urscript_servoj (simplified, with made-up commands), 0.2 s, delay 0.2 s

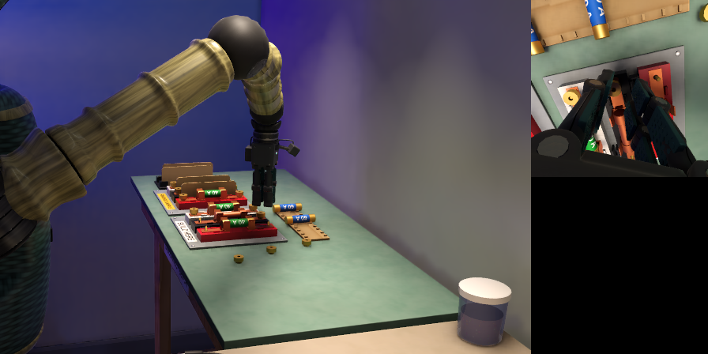R joints 121 -4 52 77 -46 -65 97, 767 221 85, 0 0 -100, -59 -80 0, 26. Torso joints 563. Base. Camera -18 -1398 621, 42 87 -26, 90 -43 3
servoj([2.1140, -0.0766, 0.9106, 1.3461, -0.8077, -1.1305, 1.6896])
rq_move(196)
set_torso([0.563])
set_base([0.000, 0.000, 0.0000])

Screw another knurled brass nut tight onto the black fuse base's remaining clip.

servoj([2.0644, 0.0645, 1.0029, 1.3879, -0.9549, -1.2170, 0.9935])
rq_move(167)
set_base([0.000, 0.000, 0.0003])
